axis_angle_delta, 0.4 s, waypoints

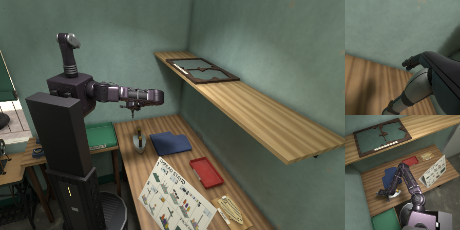R 450 -184 248, 22 4 -97, 97 7 22, 81, tips 13 -11 103, 20 89 104, 5 90 105, -9 33 56, -18 33 50. Base. Camera -794 -709 1048, 84 15 -51, 22 -97 8

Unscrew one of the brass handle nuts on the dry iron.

position: -5.4 -5.5 -4.8; rotation: 0.00 0.55 -0.83 23.6; thumb: 0.0 0.0 0.0; middle: 0.0 0.0 0.0; ring: 0.0 0.0 0.0; little: 0.0 0.0 0.0
base: 0.0 0.0 0.0
